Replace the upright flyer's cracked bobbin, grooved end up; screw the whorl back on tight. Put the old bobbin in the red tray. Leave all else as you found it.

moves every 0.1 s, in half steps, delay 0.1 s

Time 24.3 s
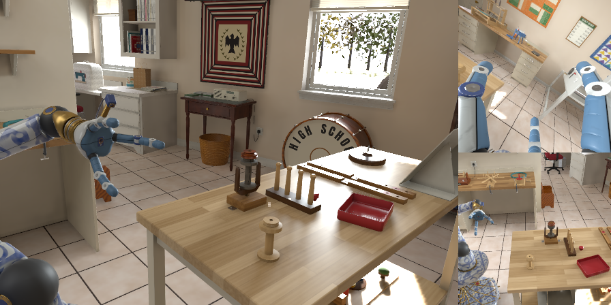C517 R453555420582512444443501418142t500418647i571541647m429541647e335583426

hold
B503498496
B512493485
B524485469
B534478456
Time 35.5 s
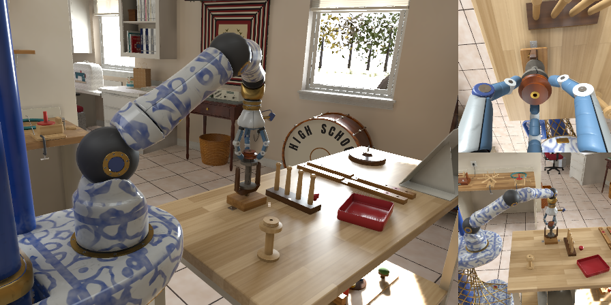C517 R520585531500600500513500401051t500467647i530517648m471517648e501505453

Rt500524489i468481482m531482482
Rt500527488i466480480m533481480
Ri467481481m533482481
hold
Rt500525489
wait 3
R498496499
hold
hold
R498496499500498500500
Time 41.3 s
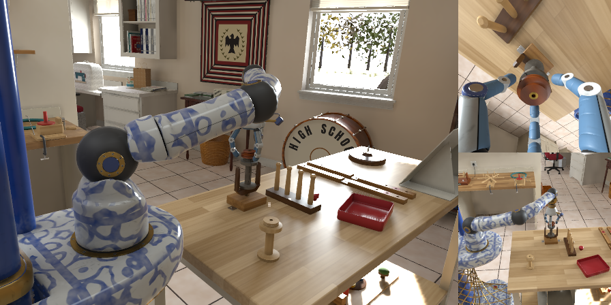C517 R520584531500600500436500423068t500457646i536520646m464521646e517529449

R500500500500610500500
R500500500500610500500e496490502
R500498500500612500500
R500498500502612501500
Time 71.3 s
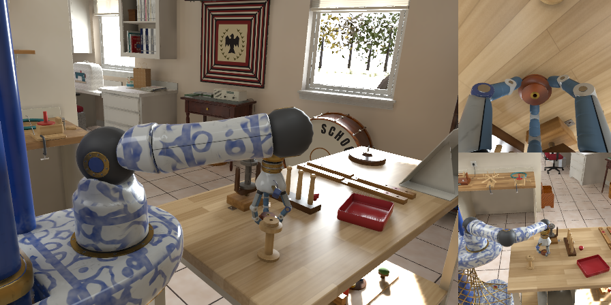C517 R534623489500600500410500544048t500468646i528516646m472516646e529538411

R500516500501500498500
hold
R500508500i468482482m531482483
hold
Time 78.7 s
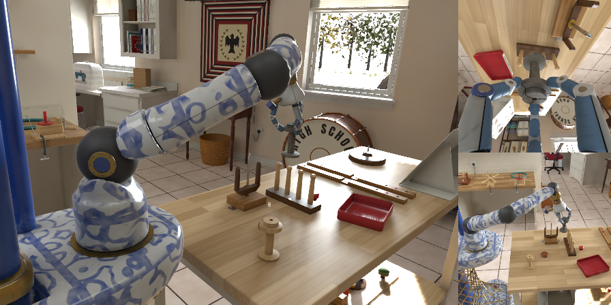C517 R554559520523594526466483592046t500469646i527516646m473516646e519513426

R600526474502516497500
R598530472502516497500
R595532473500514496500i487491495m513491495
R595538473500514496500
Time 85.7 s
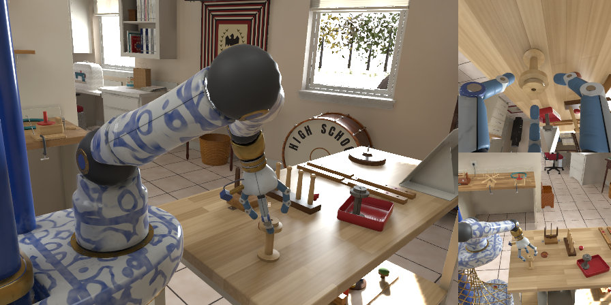C517 R528603451530594515504483598074t500454646i538522646m461523646e505511366

R500512500
Rt500497501m496502501
hold
Rt500503500i497499500m503499500
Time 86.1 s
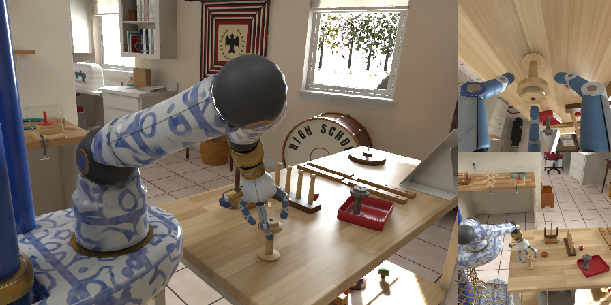C517 R528606451530594515504483598076t500454646i540523646m460523646e508514367

Rt500509500i492496500m508495500
Rt500512500i490494500m510494500
Rt500512500i490494500m510494500
Rt500512500i490494500m511494500
Rt500511500i490494500m511494500
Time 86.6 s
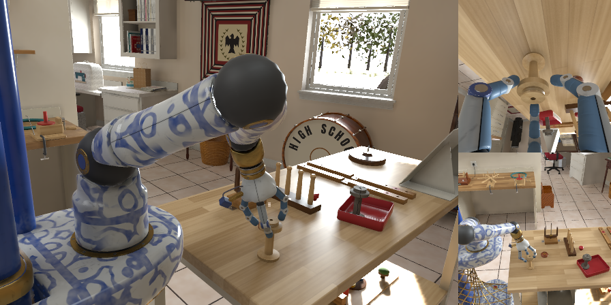C517 R528606451530594515504483598056t500465647i532518646m469518647e508514367

Rt500501500i497498500m501500500
Rt500505498i494496498m507496497
Rt500510496i488493495m514492494
R500500500t500514494i483490492m518490492
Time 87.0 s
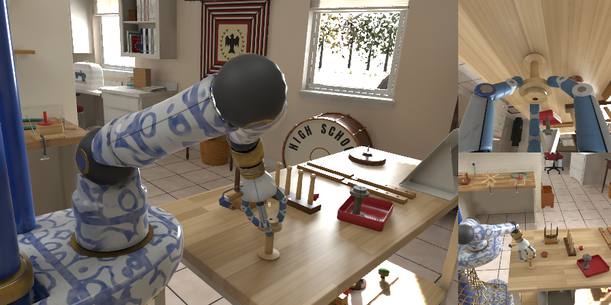C517 R528606451530594515504483598048t500469647i528516647m472516647e508514367

Ri484491493
Rt500513495
hold
hold
R499474509500498500500
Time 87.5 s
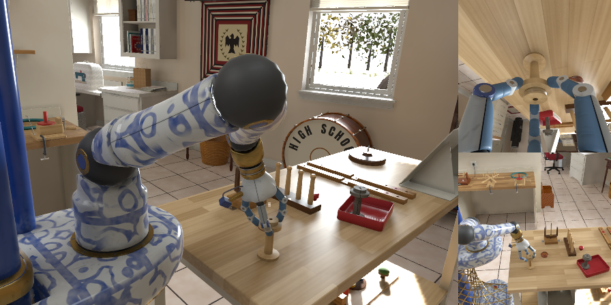C517 R528606451530594515504483598046t500470646i527516646m472516646e508514367

R497446524500494500500
R494432546499488502500e498472525
R493430567499484502500e510478540
R493432578501482503500e517480548
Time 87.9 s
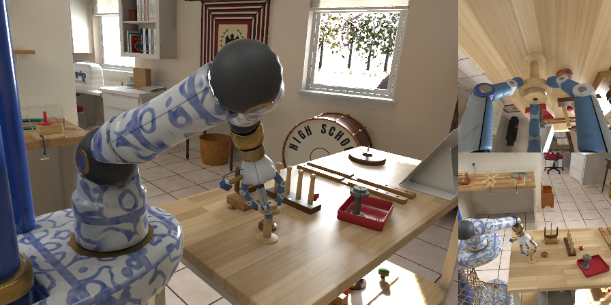C517 R527597456529594516500483599046t500470646i527516646m472516646e507510369

R491434582502482501500e518482554
R491438582500482500500e520486558
R491438585500482500500
R491438585502482501500
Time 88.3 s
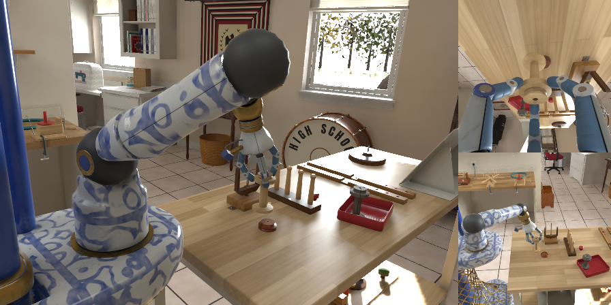C517 R526584472526595519487484598046t500470646i527516646m472516646e510506381

R490442583502484501500
R490442586503484499500
R492444587501482498500e513496572
R490446586501482498500e513502572
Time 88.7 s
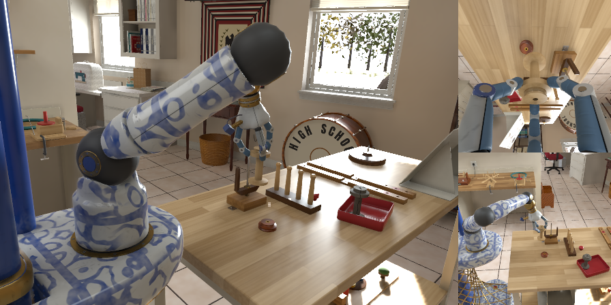C517 R523571490523595522475483595046t500470646i527516646m472516646e513503395

R491448589503482499500
R490450591503484499500
R490452591503484499500
R490460591503482499500
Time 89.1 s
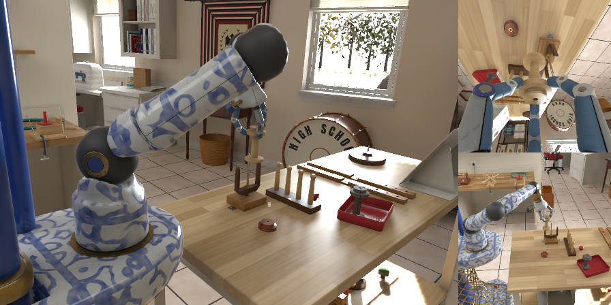C517 R521559511520595526462483591046t500470646i527516646m472516646e515503411

R491472589503484499500e496514581
R492498568501488498500e501520562
R495520544502490497500
R500518519
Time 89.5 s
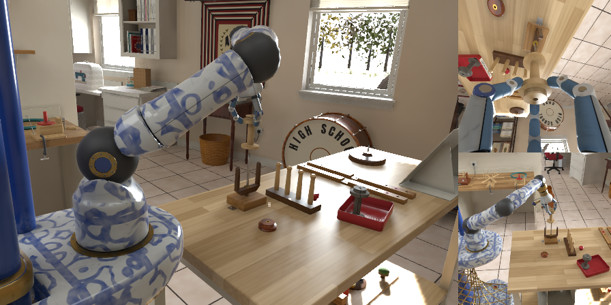C517 R519555528517594528453483586046t500470646i527516646m472516646e514505428

R500508504
hold
hold
R503508499504500500500
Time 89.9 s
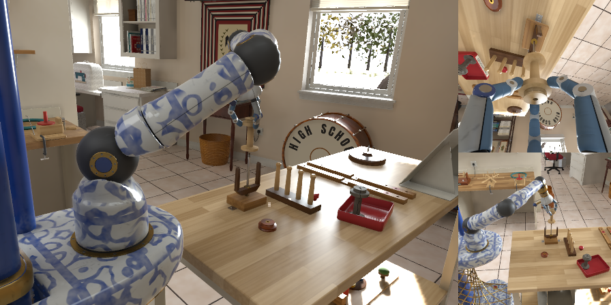C517 R519557529517594529451482585046t500470646i527516646m472516646e514506430

R503518499507500500500
R503524499506500499500
R501522498
R500514500
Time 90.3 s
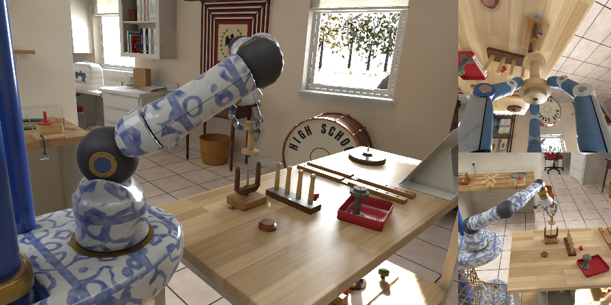C517 R519561529518593533451479585046t500470646i527516646m472516646e515507428

hold
Rt500511497i486489494m519492494
R500510500
hold
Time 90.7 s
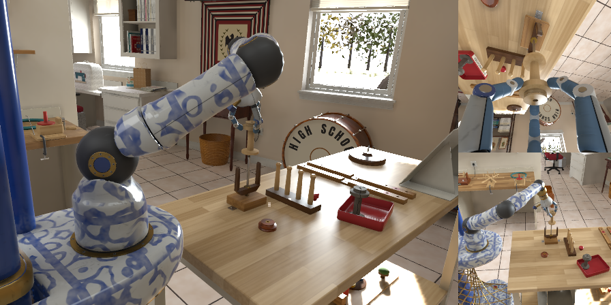C517 R519561529518593533451479585046t500471646i526517646m471516646e516507427

R500500500
R500492500
R502490501
hold
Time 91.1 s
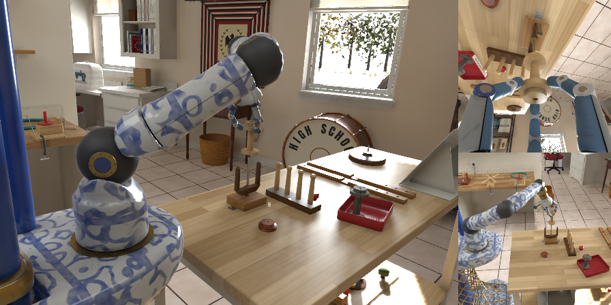C517 R519560529518593533451480585046t500470647i528515646m473516646e515507427

Rt500513496i483492494
hold
R498500499
R498504499497500501500m517491493
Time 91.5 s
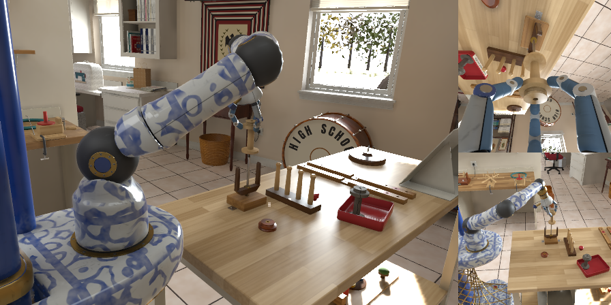C517 R519559529518593533451480585046t500470647i528516646m473516646e515507427

R497506501493500503500
R499510502
R500514500497500501500
hold
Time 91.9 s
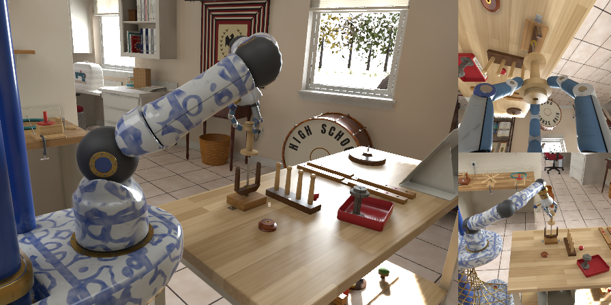C517 R519561529516594530451481585046t500470647i528516646m473516646e515507429

hold
hold
R500526500e509514501
R502554501e515524502
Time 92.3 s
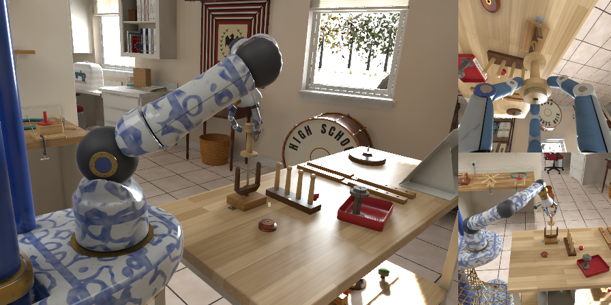C517 R519562529517594529451482585046t500470647i528516646m473516646e515507429

R502574501e516528501
R500580500e515528502
R498582499m516490493e516532505
R500578500e515530507
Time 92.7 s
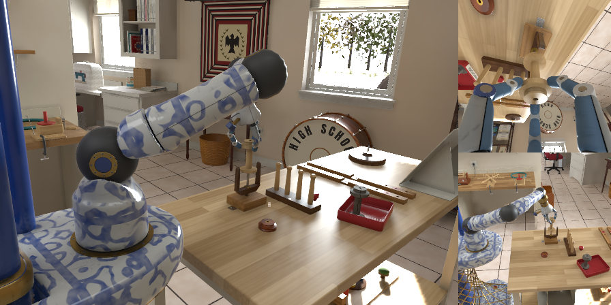C517 R519578529517594529451482585046t500470647i528516646m473516646e518513430

R500566500e510526506
R500550500e508522505
R500528500
hold
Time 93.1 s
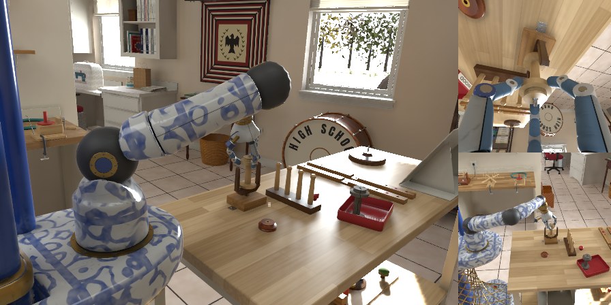C517 R519590529516594530451482585046t500470647i528516646m473516646e521518431

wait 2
R500502500t500506498i491495497m509495497
R502498501t500500501i499500500m501500500
Rt500499500i501500500m499500500
Rt500498500i501501500m498501500
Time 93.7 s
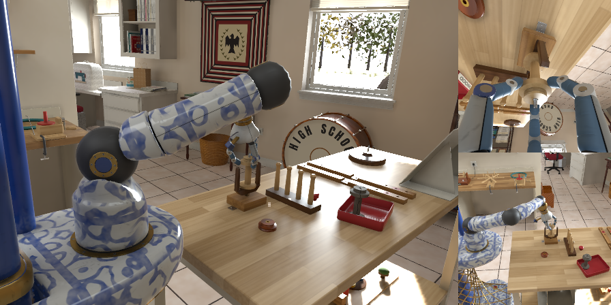C517 R519590529517594530451482585047t500469647i528516646m472516646e521518431

R500498500t500498499i501501500m498501500
Rt500498500i502501500m498502500
Rt500491500i507505500m493504500
Rt500486500i512507500m488507500
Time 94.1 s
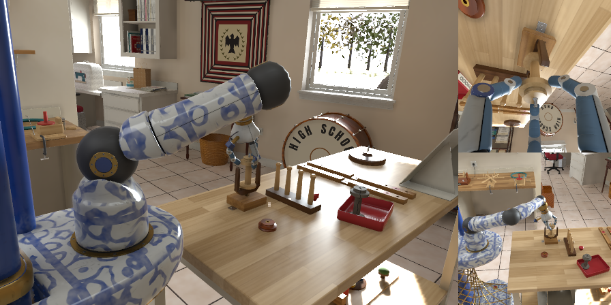C517 R519590529516594529451482585052t500467647i530517646m470517646e521518431

R500484500t500496500i503502500m496502500
R500454500t500495500i505502500m495503500
R501432491498496496500t500495500i504502500m495503500e489472491
R507432474492484490500m495503500e490470479
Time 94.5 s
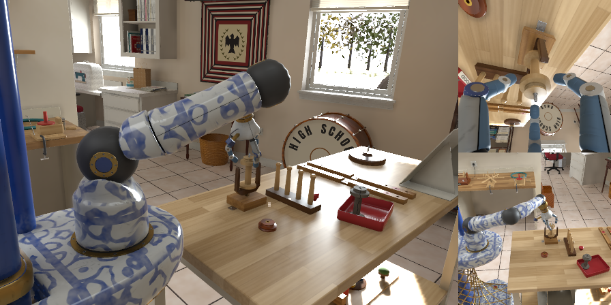C517 R519588529516594529451482585070t500458647i537522647m462522646e520516430

R515452455487474487500e495476466
R523486439485468486500
R526516429484466488500
R527534427483466489500
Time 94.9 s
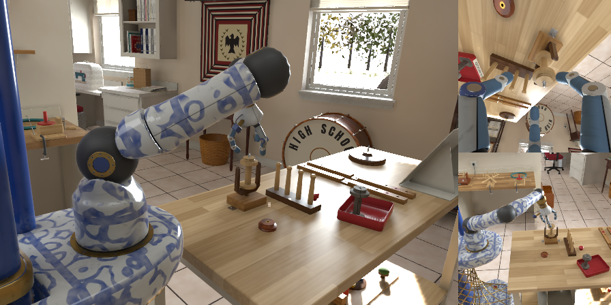C517 R522576521520595526437492577080t500452647i541524647m458524646e519511423

R525542431482466491500e511514453
R523548434482466495500e514524459
R523552439480466502500e516530463
R522556443480466506500e516532475
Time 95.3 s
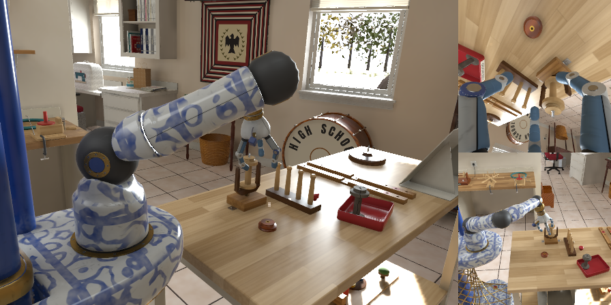C517 R527585506520596520419505559081t500452647i542524647m458524646e521514413

R520558451480466509500e516536479
R517562454482466510500e516540486
R516566460482466510500e517546492
R514570466483466513500
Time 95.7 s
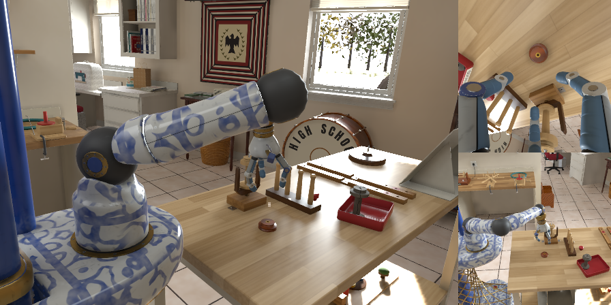C517 R531597495511599510407507536081t500452647i542524647m458524646e525521408

R510570478485468512500
R506566487489476510500
R502552494493484507500
R501526498
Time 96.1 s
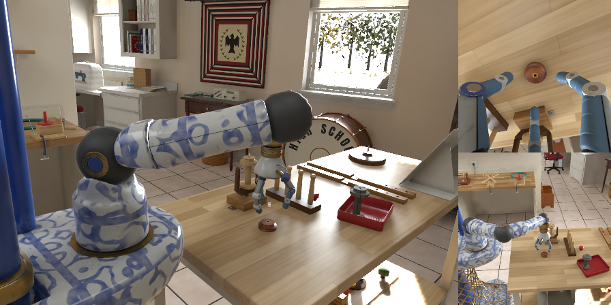C517 R533610490502600502401502516081t500452647i542524647m458524646e528531409

R500506500
hold
hold
hold
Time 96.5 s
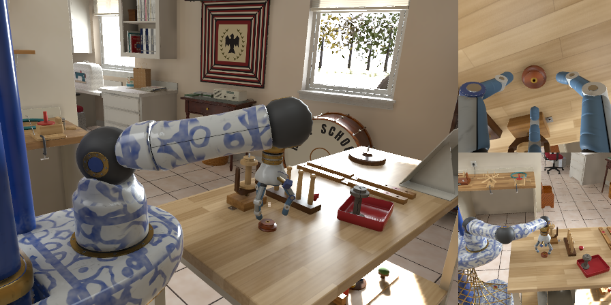C517 R533615489500600500401500511081t500452647i542524647m458524646e528533410

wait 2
R500524500t500504500i497498500m504498500e505522503
R500550500i495497500m505497500
R500558500t500502500i498499500m502499500
R500546500t500503500i497498500m503498500
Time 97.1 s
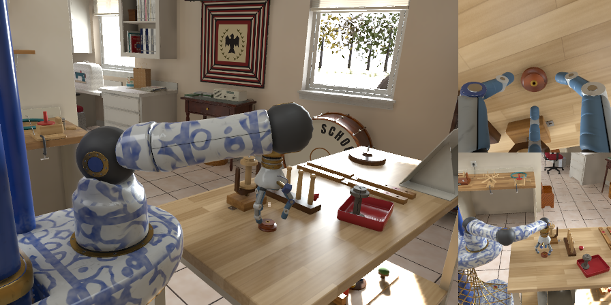C517 R533620489500600500401500511076t500454647i540523647m460523646e529536410

R500526500t500501500i499500500m500499500
Ri499500500
Ri501500500
hold
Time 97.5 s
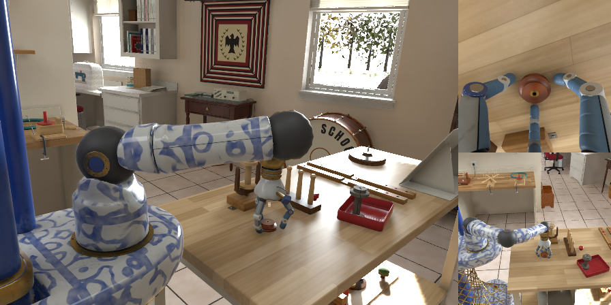C517 R533626489500600500401500511072t500456647i538522647m462522646e529539411

Rt500503500i498498500m503499500
Rt500509500i492496500m507496500
Rt500512500i489494500m511495500
Rt500513500i489494500m510494500
Rt500512500i489494500m511494500
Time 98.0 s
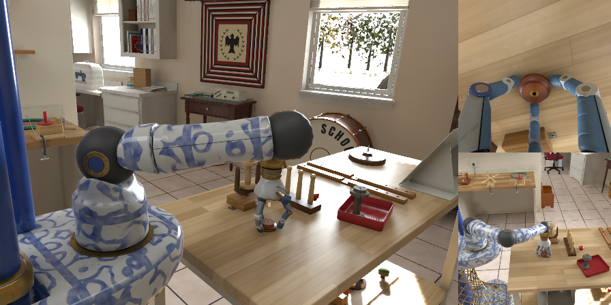C517 R533626489500600500401500511055t500466647i531518647m469518647e529539411

Rt500502499i499499499m502499499
Rt500510495i486492494m514492494
Rt500520490i474484486m526485486
Rt500528487i466480480m533481481
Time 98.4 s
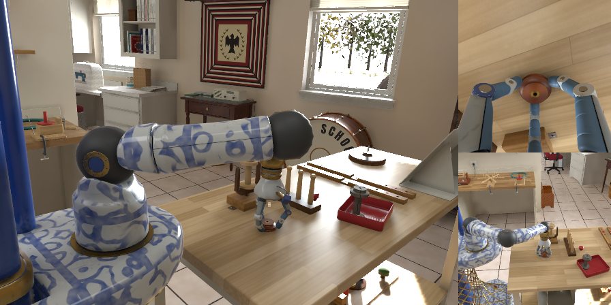C517 R533626489500600500401500511049t500468646i528516646m471517646e529539411

Rt500527488i467481481m532481482
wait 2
R499474502500492500500
R498448503500482500500e497480498
R496434510500472500500e496476500
